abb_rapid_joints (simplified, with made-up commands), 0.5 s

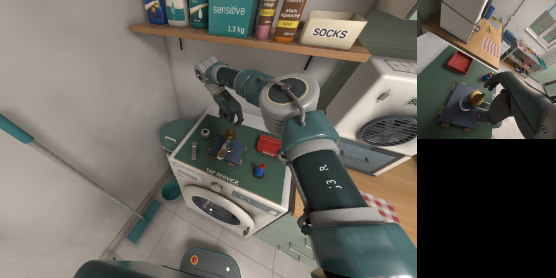R joints 101 -9 -114 40 -78 115 -23, 607 21 202, 4 0 -100, -40 -92 -2, 59, tips 15 10 124, 23 84 126, 6 84 125, -10 40 66, -21 39 60. Torso joints 743. Base. Head 12 48. Camera 132 15 602, 65 13 -75, 20 -98 0
MoveAbsJ [100.6,-9.4,-114.3,40.2,-78.2,114.8,-22.6], v10, fine, tool0;
g_MoveTo 59.5;
Set_thumb [15.3,9.8,124.4];
Set_index [23.4,84.4,125.7];
Set_middle [6.1,84.1,125.0];
Set_ring [-9.9,40.3,66.2];
Set_little [-21.4,39.3,59.5];
Set_torso [742.6];
Set_base [0.0,0.0,0.0];
Set_head [11.6,48.2];

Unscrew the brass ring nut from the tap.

MoveAbsJ [99.3,-6.7,-115.2,43.0,-75.9,115.1,-20.0], v60, fine, tool0;
g_MoveTo 59.2;
Set_thumb [15.4,10.1,124.4];
Set_index [23.4,84.6,125.7];
Set_middle [6.1,84.2,125.0];
Set_ring [-9.9,40.3,66.8];
Set_little [-21.1,39.1,60.3];
Set_base [0.0,-0.2,0.0];
